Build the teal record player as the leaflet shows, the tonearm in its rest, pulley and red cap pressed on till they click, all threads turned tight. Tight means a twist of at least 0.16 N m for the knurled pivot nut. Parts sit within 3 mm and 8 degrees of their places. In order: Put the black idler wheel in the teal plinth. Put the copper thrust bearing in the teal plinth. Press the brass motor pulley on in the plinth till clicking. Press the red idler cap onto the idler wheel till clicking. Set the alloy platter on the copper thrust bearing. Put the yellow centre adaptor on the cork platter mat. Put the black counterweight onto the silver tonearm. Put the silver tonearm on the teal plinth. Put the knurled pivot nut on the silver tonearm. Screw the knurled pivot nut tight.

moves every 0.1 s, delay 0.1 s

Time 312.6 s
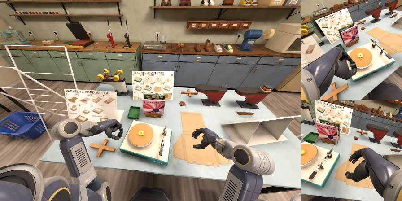C543 R557627305461591512529500596038t515520625i524573626m506573626r490540566l478539559e551638225 L459627312540591487470499405009t515469624i515435625m507455563r490457555l478458550e449639249

B490551500
B488556500
B487560500
B487564500
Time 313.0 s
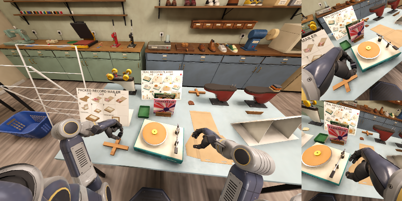C543 R558628305461591512529500596038t515520625i524573626m506573626r490540566l478539559e551638225 L459627312540591487470499405009t515469624i515435625m507455563r490457555l478458550e449639249

B487566500
B486568500
B486568500
B486567500
